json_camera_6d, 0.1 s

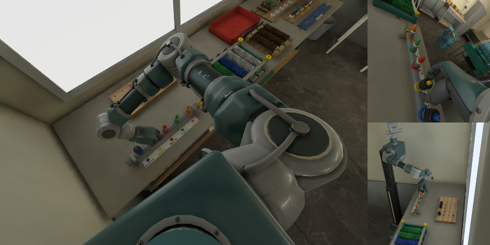R -153 73 671, -1 41 91, 100 -7 4, 45, tips 15 17 125, 24 77 126, 6 77 125, -10 40 66, -21 39 60. Base. Head -34 66. Camera 754, 0 -41 -91
{"arm": {"position": [-0.153, 0.073, 0.671], "rotation": [-0.083, -0.907, 0.413, 0.996, -0.072, 0.042], "gripper": 0.045, "thumb": [0.015, 0.017, 0.125], "index": [0.024, 0.077, 0.126], "middle": [0.006, 0.077, 0.125], "ring": [-0.010, 0.040, 0.066], "little": [-0.021, 0.039, 0.060]}, "base": [0.000, 0.000, 0.000], "head": [-0.602, 1.151]}

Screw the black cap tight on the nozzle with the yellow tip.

{"arm": {"position": [-0.153, 0.072, 0.672], "rotation": [-0.348, -0.852, 0.391, 0.937, -0.318, 0.143], "gripper": 0.045, "thumb": [0.015, 0.017, 0.125], "index": [0.024, 0.077, 0.126], "middle": [0.006, 0.076, 0.125], "ring": [-0.010, 0.041, 0.066], "little": [-0.021, 0.039, 0.060]}, "base": [0.000, 0.000, 0.000], "head": [-0.602, 1.151]}
